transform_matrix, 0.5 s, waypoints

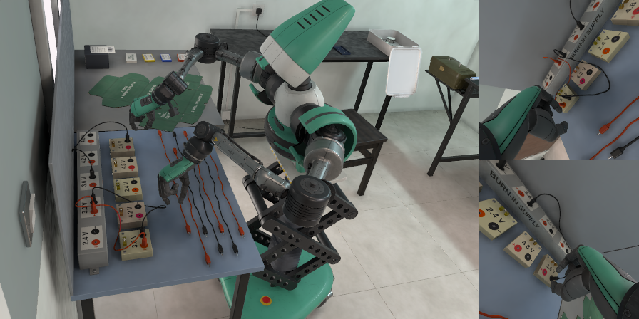R 547 -182 133, 1 -30 -95, 100 2 1, 10, tips 15 29 124, 15 64 125, 6 43 74, -10 40 66, -21 39 60. L 497 215 138, -5 30 -95, -99 11 8, 9, tips 15 -29 124, 15 -64 125, 7 -43 74, -10 -40 66, -21 -39 60. Base. Camera 677 1140 972, -29 -76 -58, -95 28 12
right matrix: -0.012 1.000 0.014 0.547 0.955 0.015 -0.298 -0.182 -0.298 0.010 -0.955 0.133; gripper: 0.010; thumb: 0.015 0.029 0.124; index: 0.015 0.064 0.125; middle: 0.006 0.043 0.074; ring: -0.010 0.040 0.066; little: -0.021 0.039 0.060
left matrix: -0.126 -0.991 -0.048 0.497 -0.947 0.105 0.304 0.215 -0.296 0.083 -0.952 0.138; gripper: 0.009; thumb: 0.015 -0.029 0.124; index: 0.015 -0.064 0.125; middle: 0.007 -0.043 0.074; ring: -0.010 -0.040 0.066; little: -0.021 -0.039 0.060
base: 0.000 0.000 0.000

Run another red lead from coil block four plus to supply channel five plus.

right matrix: -0.012 1.000 0.018 0.462 0.646 0.021 -0.763 -0.315 -0.763 0.002 -0.646 0.052; index: 0.015 0.065 0.125
left matrix: 0.001 -1.000 -0.012 0.451 -0.650 -0.010 0.760 0.197 -0.760 0.007 -0.650 0.054; index: 0.015 -0.065 0.125; ring: -0.010 -0.040 0.067
